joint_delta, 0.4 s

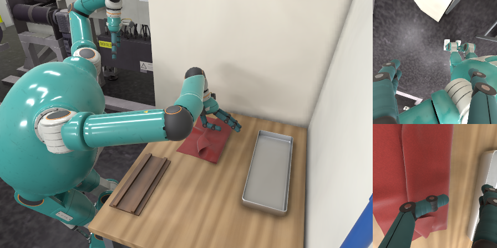R joints 120 44 -80 95 -104 93 -74, 580 -70 911, 35 -21 -91, 79 -45 41, 59, tips 0 15 128, 12 91 138, -12 91 138. L joints 104 128 -28 134 -30 113 -39, 197 328 1099, -11 -1 -99, 0 -100 1, 126, tips 0 75 145, 12 -74 147, -12 -74 147. Torso joints 385. Base. Camera 340 -891 1583, 12 79 -60, 99 -14 1

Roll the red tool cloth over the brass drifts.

R482507493401483458400501t500500500i500500500m500500500 L501502499500500500499500 B500500500
